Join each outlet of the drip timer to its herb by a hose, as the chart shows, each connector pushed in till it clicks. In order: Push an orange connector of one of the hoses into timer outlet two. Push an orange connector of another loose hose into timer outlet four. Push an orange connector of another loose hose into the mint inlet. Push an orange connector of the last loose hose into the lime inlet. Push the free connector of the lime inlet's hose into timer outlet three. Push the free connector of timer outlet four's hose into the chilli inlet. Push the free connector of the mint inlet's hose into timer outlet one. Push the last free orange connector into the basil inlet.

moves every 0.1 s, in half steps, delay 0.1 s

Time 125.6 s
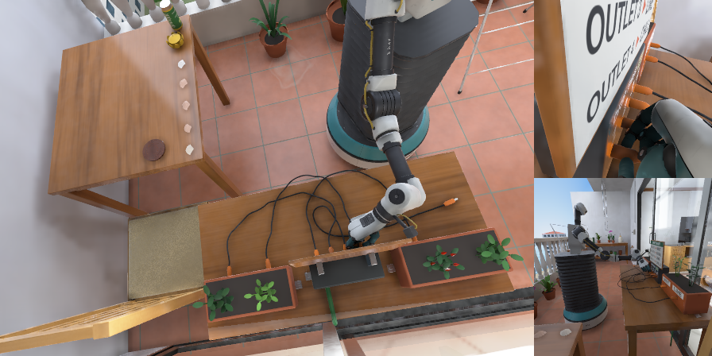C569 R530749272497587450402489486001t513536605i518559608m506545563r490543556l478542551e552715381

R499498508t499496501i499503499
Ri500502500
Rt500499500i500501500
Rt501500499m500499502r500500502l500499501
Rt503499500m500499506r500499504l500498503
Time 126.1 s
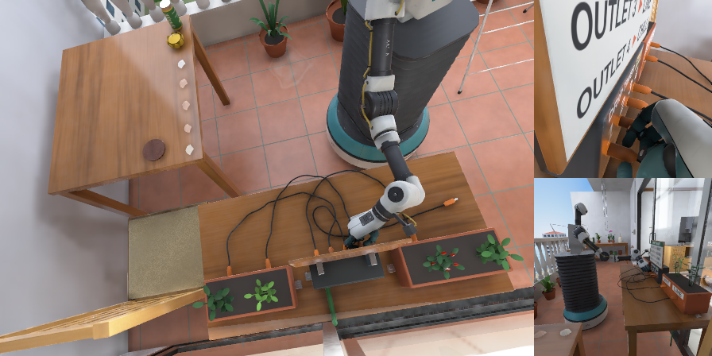C569 R530749273498587450402489485007t512532606i518563608m506545563r490542556l478542551e551716382

Rt504499501m500498507r500497504l501498506
Ri500500499m500499507r500499506l501499503
R500494503m500500505
R498494504t501500500m500501504l500500502
Rr500500502
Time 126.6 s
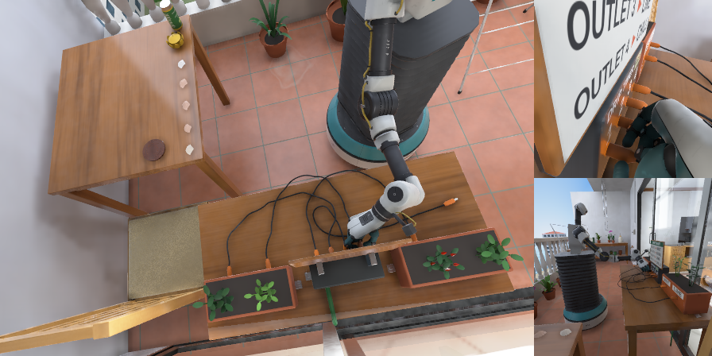C569 R530749274498587450402489485007t516531606i518563608m506543572r490540563l479540556e551716382

Rr500500502
Rr500500502l500500502
hold
R504482510500498500500
R507458520500494500500l501499501
R516446531500488500500t500497500i499502500
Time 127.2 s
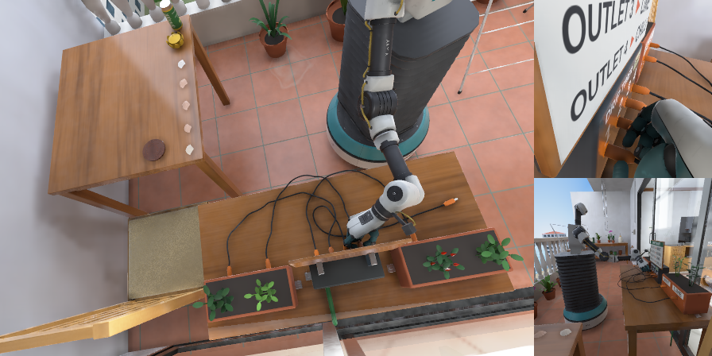C569 R530747275499587450402489484008t517531606i518563607m506544574r490540566l478540559e549718384

R526456536502478499500
R537472539502470499500i500502500
R544482541502466499500
R547488541503462497500
R547490536503462497500
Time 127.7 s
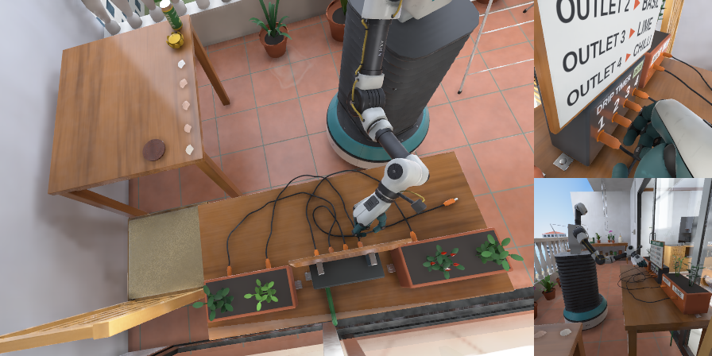C569 R538739283509587452407490465012t517528606i518566608m506544574r490540566l479539560e543724392

R548492530502462496500
R550496523502462496500
R548498519502460499500
R550500517502460499500
R551500516502462496500
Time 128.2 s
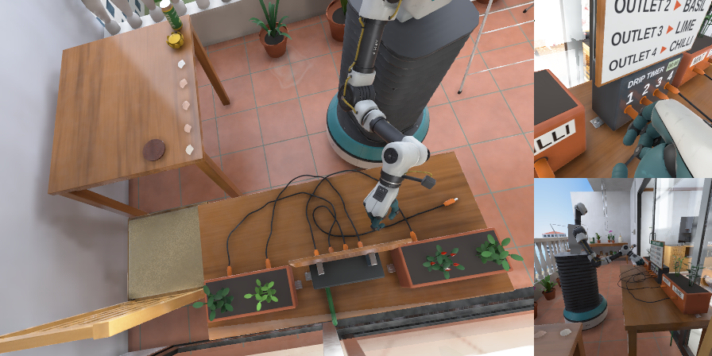C569 R553739291529588461428493431012t517528606i518566608m506544574r490540566l479539560e536728401

R551500516502462496500
R550500517502462499500
R550500517502462499500
R551500516502460496500
R550500515502460496500
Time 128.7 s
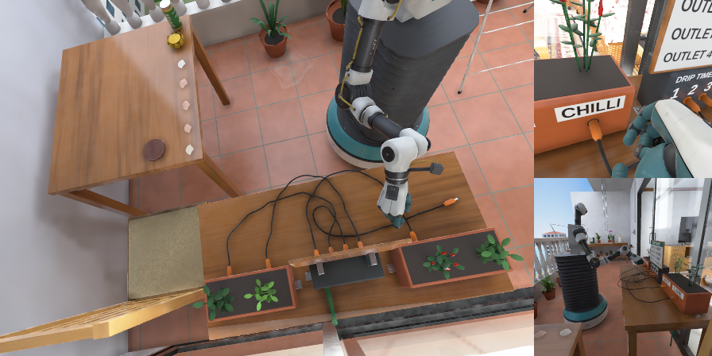C569 R565740295541588474453496412012t517528606i518566608m506544574r490540566l479539560e535729402

R550498515503462497500
R551498516502462499500
R551498516500462497500
R551500516502462496500
R551502516503462497500
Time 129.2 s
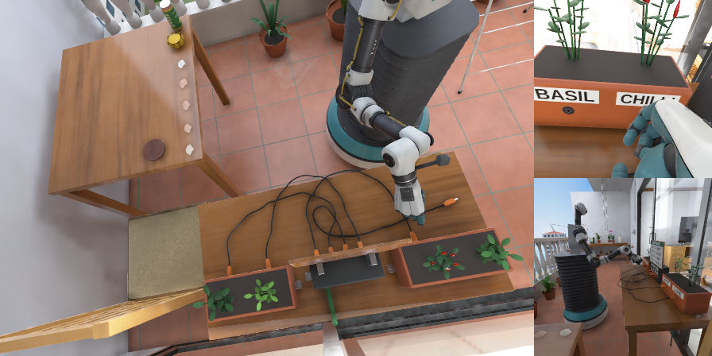C569 R579741300549587492487498401012t517528606i518566608m506544574r490540566l479539560e535728401

R551502516503462497500
R554508519502462496500
R557518522500462497500
R559532525502462499500
R562542528503462497500
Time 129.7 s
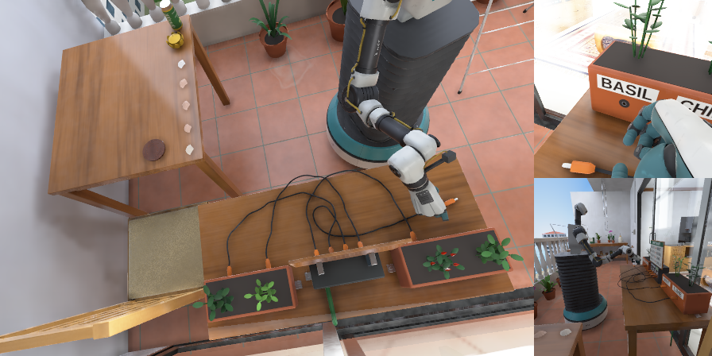C569 R593744305550586511522500403012t517528606i518566608m506544574r490540566l479539560e541727397

R550536523502470499500
R525516513
R505500506
R498496504500500500500
hold
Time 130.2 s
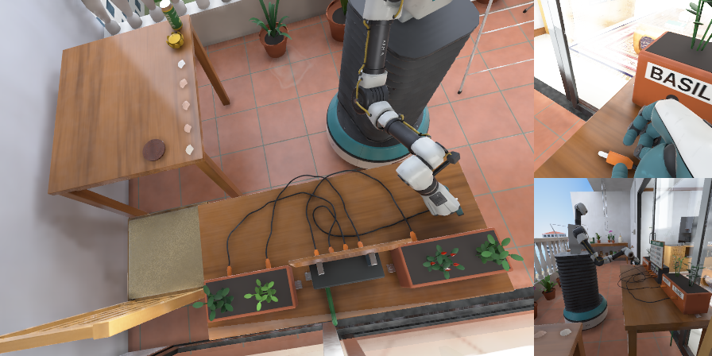C569 R603751310548585523542501409012t517528606i518566608m506544574r490540566l479539560e548728396

hold
hold
R505514496499502498500
R509530492499504498500
R506536495
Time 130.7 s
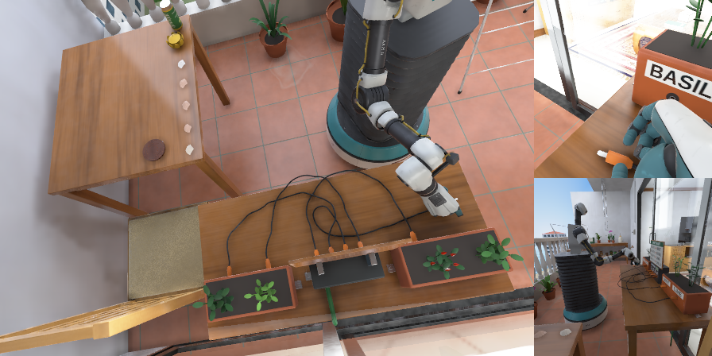C569 R604754309549585522541500409012t517528606i518566608m506544574r490540566l479539560e548728396

R504530499
R501518502
R500504503
hold
Rt500505500i500495500
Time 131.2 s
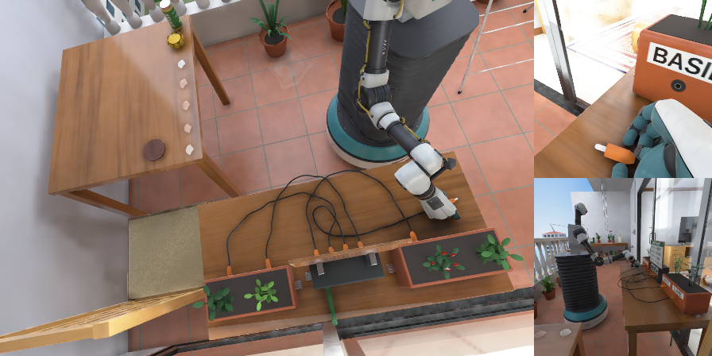C569 R604759308549585522541500409012t517528606i518566608m506544574r490540566l479539560e550729397

hold
hold
Ri501495500
Ri501495500
Rt500497500i500499500
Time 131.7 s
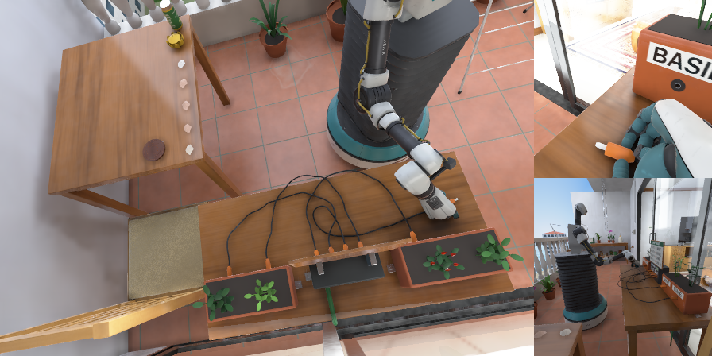C569 R604759308549585522541500409004t517533606i518560608m506544574r490540566l479539560e550729397

Rt502510495i502490494m500500499r500500499l500500499
Rt503521488i504481487m500500497r500500497l500500497
Rt504528482i505476481
Rt504526483i505476482m500500497r500500497l501500497
Rt504526483m500500497r500500497l501501498
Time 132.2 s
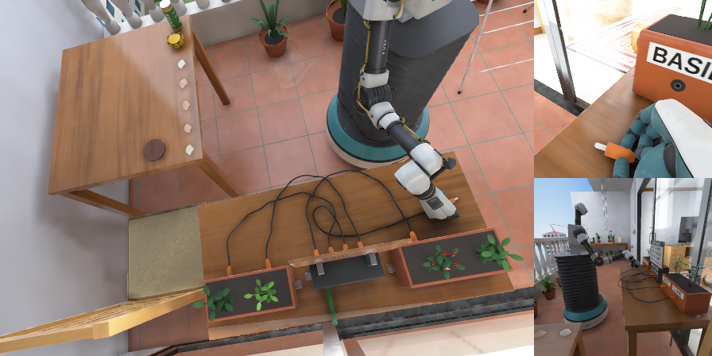C569 R604759308549585522541500409002t517534606i519558607m506544571r490540563l479539557e550729397

Rm500500497l501501498
Rt504525482i506475480m500500497r500500497l500500498
R501494502500502500500m500500497r500500497l500500498
R501482504500504500500
R500468506502508499500m500500497r500501498l500501498
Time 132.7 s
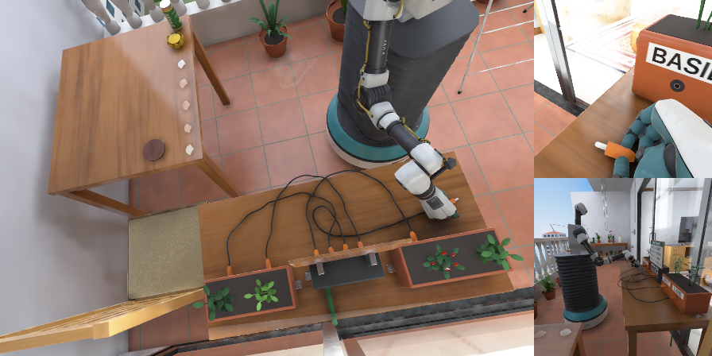C569 R604759308549584521540500408001t518536606i518559608m507544567r491540559l479540554e550729397

R498466504503516497500
R498472501504524499500
R502480499506530498500m500501498r499501498l500501499
R502484496507536496500
R500488494507538496500
